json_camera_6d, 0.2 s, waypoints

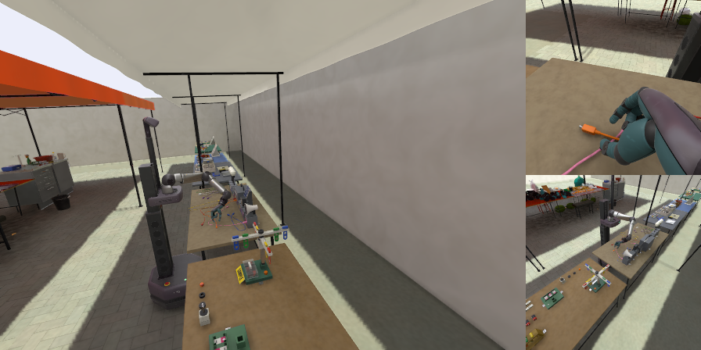R -386 378 1828, 18 94 -30, -97 12 -21, 16, tips 15 25 124, 15 68 125, 7 44 74, -10 40 66, -21 39 60. Base. Camera 882, -5 -96 -27
{"arm": {"position": [-0.386, 0.378, 1.828], "rotation": [0.161, -0.331, -0.930, -0.971, 0.116, -0.210], "gripper": 0.016, "thumb": [0.015, 0.025, 0.124], "index": [0.015, 0.068, 0.125], "middle": [0.007, 0.044, 0.074], "ring": [-0.010, 0.040, 0.066], "little": [-0.021, 0.039, 0.060]}, "base": [0.000, 0.000, 0.000]}

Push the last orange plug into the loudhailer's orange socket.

{"arm": {"position": [-0.386, 0.381, 1.825], "rotation": [0.162, -0.331, -0.930, -0.971, 0.115, -0.210], "gripper": 0.016, "thumb": [0.016, 0.025, 0.124], "index": [0.015, 0.068, 0.125], "middle": [0.007, 0.044, 0.074], "ring": [-0.010, 0.040, 0.066], "little": [-0.021, 0.039, 0.059]}, "base": [0.000, 0.000, 0.000]}
